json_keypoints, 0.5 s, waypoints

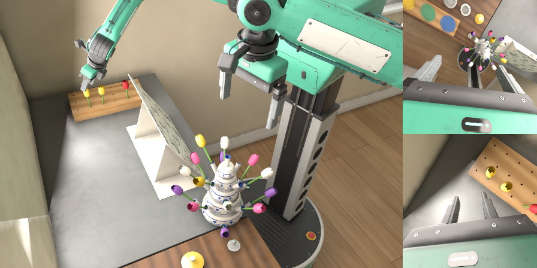R 504 -627 1022, 23 -41 -88, -90 -44 -3, 41. L 541 178 1419, 1 -1 -100, 0 -100 1, 110. Base. Camera 988 508 1862, -51 -52 -69, -73 69 2
{"right": {"points": [476.6, -578.0, 1128.6, 531.7, -613.5, 1023.5, 476.6, -640.3, 1021.5]}, "left": {"points": [540.4, 178.5, 1539.4, 541.0, 112.9, 1419.7, 541.1, 242.9, 1419.0]}, "base": [0.0, 0.0, 0.000]}

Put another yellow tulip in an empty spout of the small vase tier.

{"right": {"points": [443.4, -643.6, 1060.0, 497.4, -684.9, 956.5, 441.9, -710.8, 956.0]}, "left": {"points": [540.1, 178.7, 1539.4, 540.8, 112.9, 1419.9, 540.9, 242.9, 1419.0]}, "base": [-0.1, 0.0, 0.000]}
